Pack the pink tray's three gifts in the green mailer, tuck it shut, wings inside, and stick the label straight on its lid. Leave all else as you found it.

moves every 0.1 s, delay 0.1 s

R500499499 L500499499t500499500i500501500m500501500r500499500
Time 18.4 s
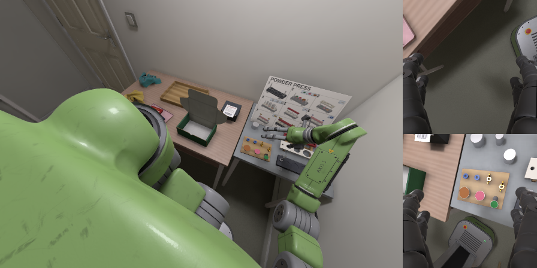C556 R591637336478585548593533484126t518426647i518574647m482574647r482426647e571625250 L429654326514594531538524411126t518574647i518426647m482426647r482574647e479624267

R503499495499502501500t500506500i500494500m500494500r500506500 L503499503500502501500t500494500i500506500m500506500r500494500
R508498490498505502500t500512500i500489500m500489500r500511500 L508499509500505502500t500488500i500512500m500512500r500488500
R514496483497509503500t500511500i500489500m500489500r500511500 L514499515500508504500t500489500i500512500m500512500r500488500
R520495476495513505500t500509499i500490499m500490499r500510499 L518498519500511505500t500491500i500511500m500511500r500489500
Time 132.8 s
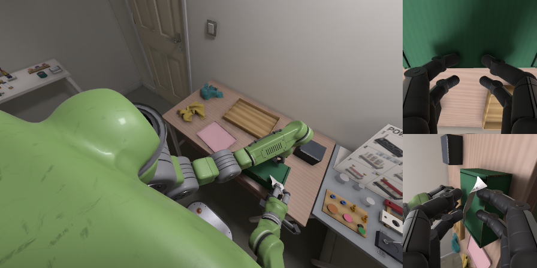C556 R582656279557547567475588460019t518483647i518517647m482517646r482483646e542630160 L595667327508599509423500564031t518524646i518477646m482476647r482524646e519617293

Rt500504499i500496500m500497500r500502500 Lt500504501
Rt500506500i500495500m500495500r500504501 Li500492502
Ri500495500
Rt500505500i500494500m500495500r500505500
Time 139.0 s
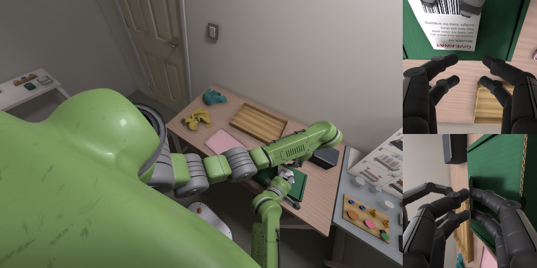C556 R596661296568546557473588462000t518493646i518506646m482507646r482493646e540641184 L606659317504600508416499555033t518525647i518475647m482476647r482524646e531608290

R497506498 L508508491
L505510493
L501511496
L498509498
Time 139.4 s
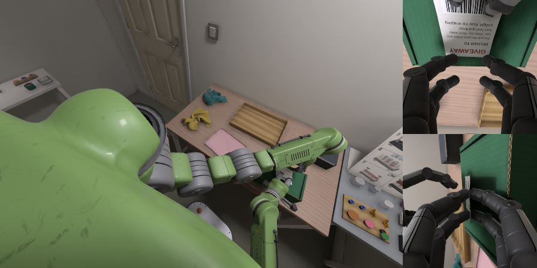C556 R595663295568546557473588462000t518493646i518507646m482507646r482493646e540641184 L610663313504600508416499555033t518525647i518475647m482476647r482524646e532608289

L497506499
hold
hold
R499499501 L499501499
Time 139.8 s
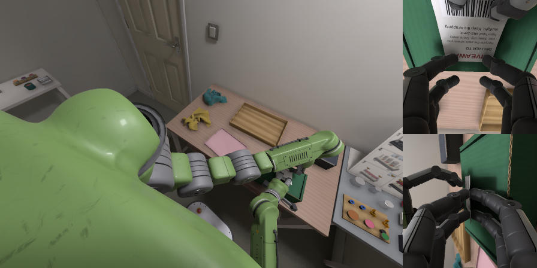C556 R595663295568546557473588462000t518493646i518507646m482507646r482493646e540641184 L609665313504600508416499555033t518525647i518475647m482476647r482524646e532609289

R498498502500499499500 L499504499
R498498502 L498506499
R499499501500499500500 L498507499
L498508499
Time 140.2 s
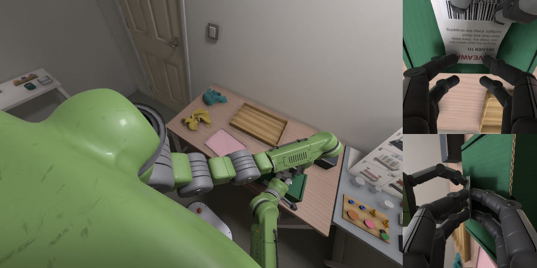C556 R595663296568545558473589462000t518493646i518507646m482507646r482493646e540641184 L609667313504600508416499555033t518525647i518475647m482476647r482524646e532610289

L498508500
hold
Lt501499500
Rt500503498i500495497m500496498
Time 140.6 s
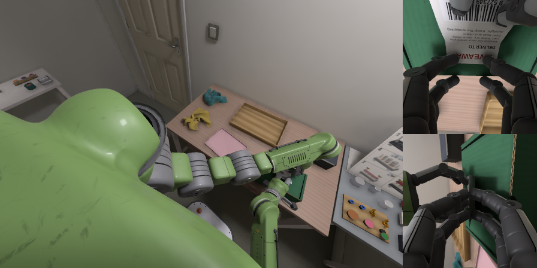C556 R596663296568545558473588462000t518493646i518507646m482508646r482494646e540641184 L610668313505600508416500555032t518525647i518476646m482476647r482524646e533610289

Ri500495498m500496499 Lt501498500
Rt500502499i500497499m500498499r500502499
Rt500501500i500499500m500499500r500501500 Li500499501
Rt500499500i500501500m500501500r500499500
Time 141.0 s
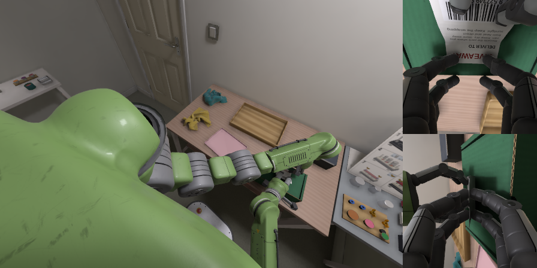C556 R596663296568545558473588462000t518493646i518507646m482507646r482493646e540641184 L610668313504600507417500555032t519525647i518476646m482476647r482524646e533610289

Rt500499500i500501500m500502500 Lt500497500
Rt500498500i500502500m500503500r500498500
Rt500497500i500503500m500503500r500497500
R499500500t500494500i500506500m500506500r500493500 Li500499501
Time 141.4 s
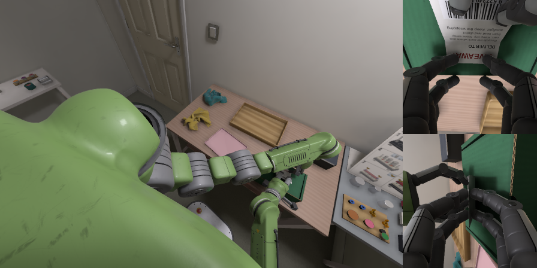C556 R596663296568545558473588462001t518491646i518509646m482510646r482492646e540641184 L610668313505600507417500555032t519525647i518476646m482476647r482524646e533610289

Rt500493500i500507500m500509500r500492500
Rm500509500
Rm500507500
Rt500499501i500502501 Li500498502
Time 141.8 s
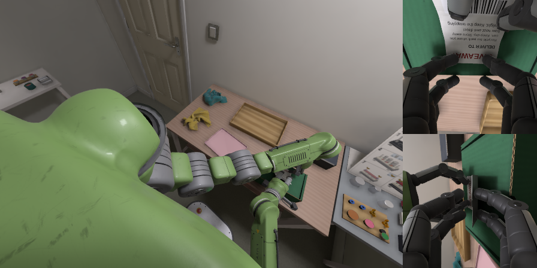C556 R596663296568545558473588462015t518484646i518515646m482518646r482484646e540641184 L610667313505600507417500555032t519525647i518476646m482476647r482524646e533610289

Lt500497499
hold
Rm500499501
Lt499500500
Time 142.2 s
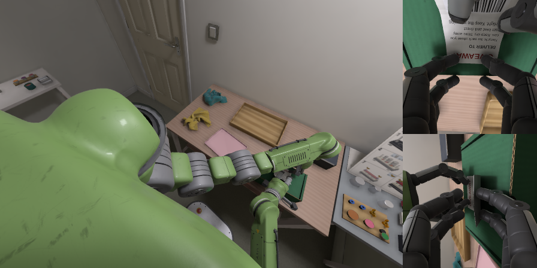C556 R596663296568545558473588462018t518483647i518517647m482521646r482484646e540641184 L610668313505600507416500555028t519522646i518477646m482476647r482524646e532610289

Rm500498501 Lt500502501i500496502
Rm500498500
R498499498m500498500
R496499495m500498500 Lt500503501i500495502
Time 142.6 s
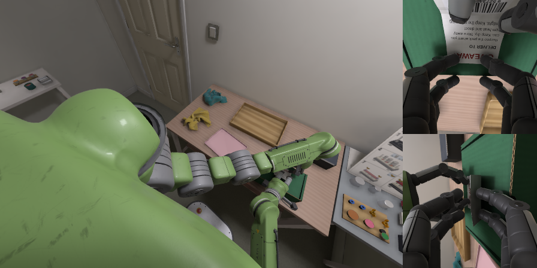C556 R596663296568545558473588462018t518483647i518517647m482519647r482484646e540641184 L610668313505600507416501555028t518522646i518477646m482476647r482524646e532610289

R495499493
R494499493m500497499 Lt500504501
L497507500i500494502
R496499498m500496498 Li500493502
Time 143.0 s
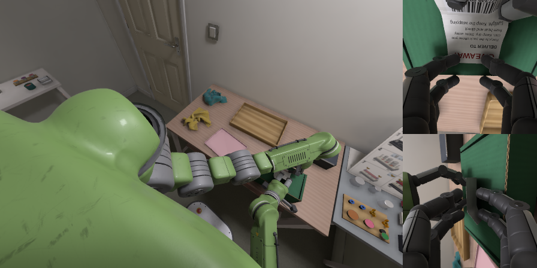C556 R594663293568545558473589462018t518483647i518517647m482519648r482484646e540641181 L610668313505600507416500555029t519524646i518478646m482476647r482524646e532610289

hold
Rm500497498 Li500492503
Rm500497498 Li500491503
R497499498m500498498
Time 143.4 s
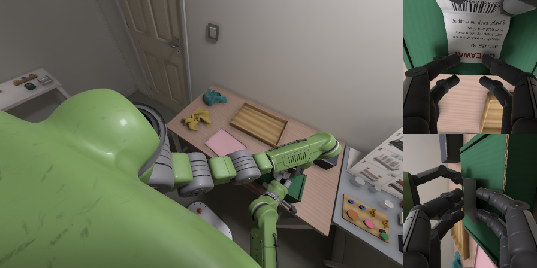C556 R594663293568545558473589462018t518483647i518517647m482517647r482484646e540640181 L610668312504600507416500555029t519524646i518479646m482476647r482524646e532610289

R496499496m500498498 Li500490503
R495499496
Rm500498498 Li500489503
R498499499m500501501 Lt499502501i500489503
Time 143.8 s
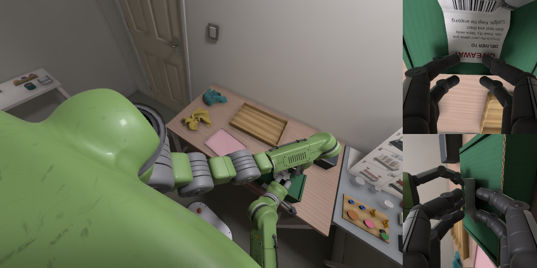C556 R593662292568545558473589462018t518483647i518517647m482515645r482484646e541640180 L610668313505600507416500555030t519524646i518478646m482476647r482524646e533610289

Li500489503
Rm500502501 Li500489503
Li500488503
hold
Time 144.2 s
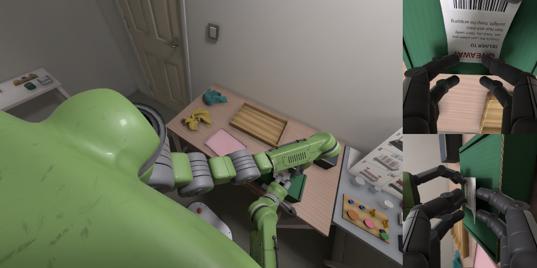C556 R593662292568545558473588462018t518483647i518517647m482517646r482484646e541640179 L610668313505600507416500555030t518524646i518477646m482476647r482524646e533610289

R501500501
hold
R500500501 Li500488503
Li500487503
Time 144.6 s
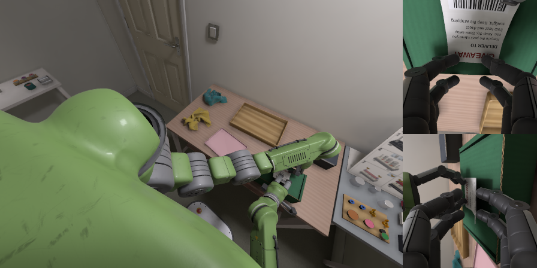C556 R593662292568545558473588462018t518483647i518517647m482517647r482484646e541640180 L610668313505600507416500555030t518524646i518477646m482476647r482524646e533610289

hold
hold
R498500498 Lt500503502i500487503
R497499495
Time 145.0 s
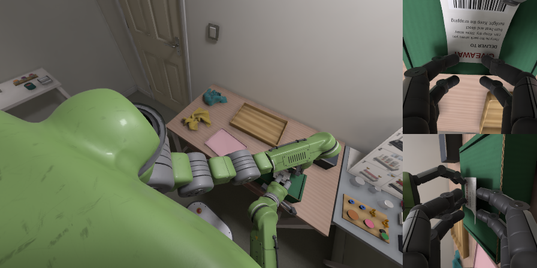C556 R593662292568545558473588462018t518483647i518517647m482517647r482484646e541640179 L610668313505600507416500555030t518523646i518477646m482476647r482524646e533610289

R496499494 Lt500504501i500487503
R496500495
R498500497
hold
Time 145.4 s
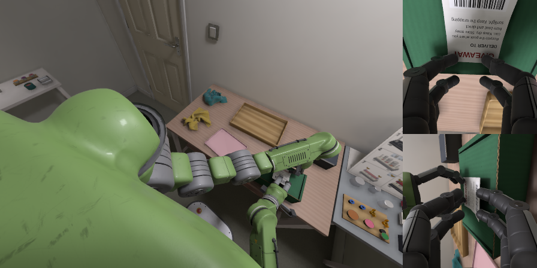C556 R592662290568545558473589462018t518483647i518517647m482517647r482484646e541639177 L610667313505600507416500555032t518524647i518475647m482476647r482524646e533610289

hold
R499500499 Lt501503501
R497498494499500501500
R496494486497500502500
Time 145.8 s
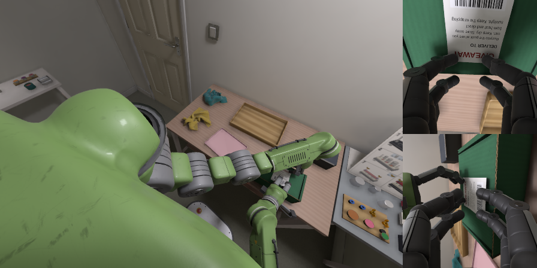C556 R591662289568546558473588462018t518483647i518517647m482517647r482484646e541639176 L610667313505600507417500555033t518524647i518475647m482476647r482524646e533610289

R500491476495500503500 Lt500503501
R507491468494500504500 L498507500i500489502
R516492465493500504500 L498500500
R521493468494500504500 L496494498
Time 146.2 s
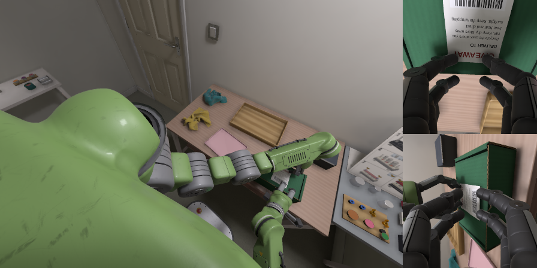C556 R593659278565553554469584455018t518483647i518517647m482517647r482484646e534634169 L610667313505600507417500555034t519525647i518475647m482476647r482524646e533610289

R518495475495501503500 L490492490498500502500t500500499
R512496483497501502500 L484494483495501503500t500498499i500504499
R505497491 L485500485i500509498
L490506490t500498500i500510498
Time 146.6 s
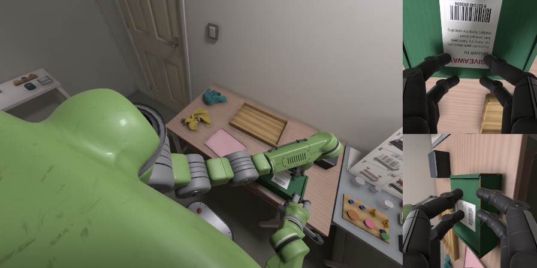C556 R599657268563559551465579450018t518483647i518517647m482517647r482484646e522631170 L605665308502600503417500556042t519526647i518468648m482476647r482524646e529612287

L496509495
L498511499
L500507500
hold
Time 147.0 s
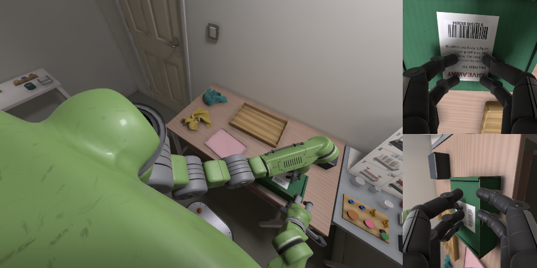C556 R600657268563559551465579450018t518483647i518517647m482517647r482484646e523632170 L604668306502600503417500556032t519524647i518475646m482477646r482524646e528613287

R499500500
hold
L497504500
L497499500m500499501
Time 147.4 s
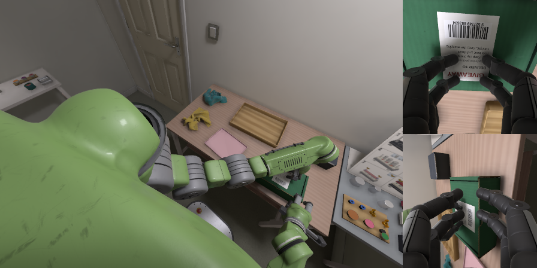C556 R600657268563559551465579450018t518483647i518517647m482517647r482484646e523631170 L604668306502600503417500556032t519524647i518476646m482477646r482524646e529613287

L497493498i500501501
L494491488500501500500
L490493476500502500500
L486499473
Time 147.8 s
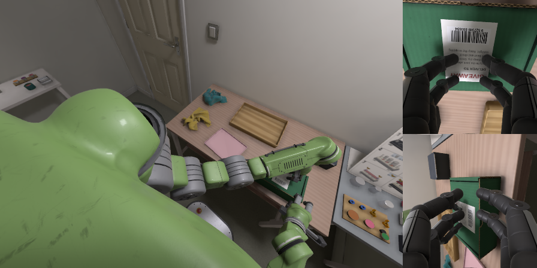C556 R599657268563559551465579450018t518483647i518517647m482517647r482484646e522631170 L602666301502600503418500557031t519524647i518476647m482476647r482524646e526614284

L486504478i500500499m500500499
L491509488
L497511496
hold
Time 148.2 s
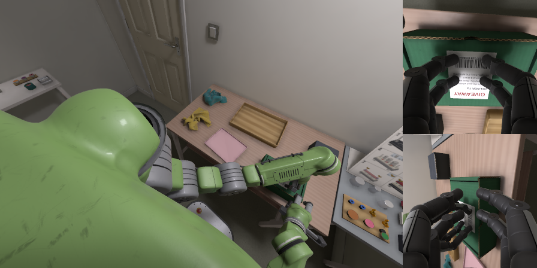C556 R600657268563559551465579450018t518483647i518517647m482517647r482484646e523631170 L599668295502600503418500557031t519524647i518477646m482476646r482524646e523618282

hold
L498497500i500499501m500500501
L497492501
L491492506
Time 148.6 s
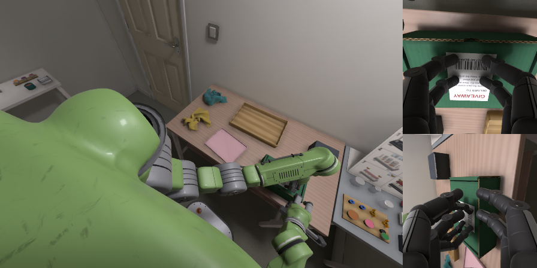C556 R600657268563559551465579450018t518483647i518517647m482517647r482484646e522631170 L598667295501600503418500557032t519524647i518476647m482476647r482524646e522617281

L483498511
L486505509
L494509504
L499507500
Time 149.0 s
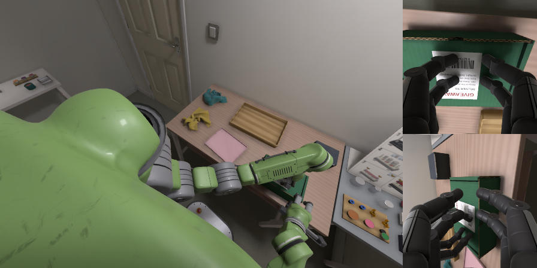C556 R600657268563559551465579450018t518483647i518517647m482517647r482484646e523631170 L594668298502600503418500557032t519524647i518476647m482476647r482524646e519620282

hold
L499498500m500499500
L499492502i500499500
L506490510
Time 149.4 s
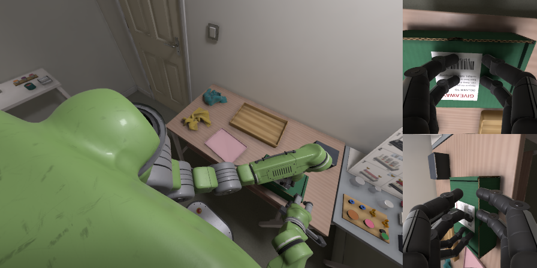C556 R600657268563559551465579450018t518483647i518517647m482517647r482484646e522631170 L594667299501600503418500557032t519524647i518476647m482476647r482524646e519619283

L513492519
L515498523
L514503521
L509508512
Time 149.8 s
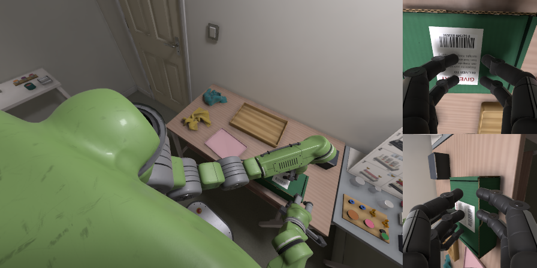C556 R600657268563559550465579450018t518483647i518517647m482517647r482484646e522631170 L600666307501600502418499557032t519524647i518476647m482476647r482524646e526614287

L503509504
L498506500
hold
L497504500
